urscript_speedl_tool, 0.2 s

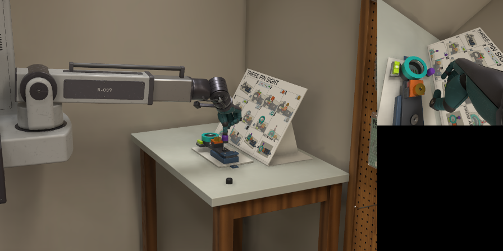R 144 647 2167, 17 98 6, 24 -10 96, 15, tips 17 24 104, 17 71 105, 6 36 86, -8 31 78, -18 32 70. Base. Camera 733, 0 28 96, 100 0 0

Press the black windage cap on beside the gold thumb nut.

speedl(in_tool([-0.077, -0.192, -0.008, -0.27, -0.39, 0.76]), a=5)
rq_move(214)
set_thumb([0.000, 0.000, 0.000])
set_index([0.000, 0.000, 0.000])
set_middle([0.000, 0.000, 0.000])
set_ring([0.000, 0.000, 0.000])
set_little([0.000, 0.000, 0.000])
set_base([0.000, 0.000, 0.00])
